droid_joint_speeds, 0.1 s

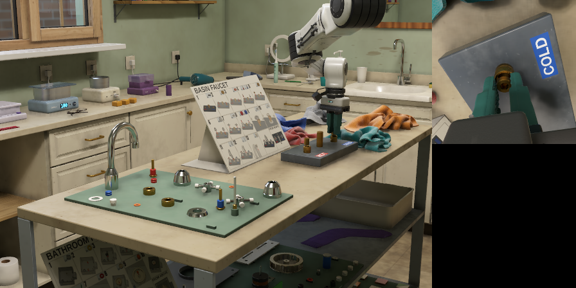R joints 55 70 91 41 -77 -74 24, 430 -617 76, 0 -1 -100, -85 52 0, 17. Torso joints 582. Base. Camera 234 1588 529, 27 -94 -23, -96 -28 0

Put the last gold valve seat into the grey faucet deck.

[0.00, -0.02, 0.00, -0.01, 0.01, 0.01, 0.01, 0.88, 0.000, 0.000, 0.000, 0.00]
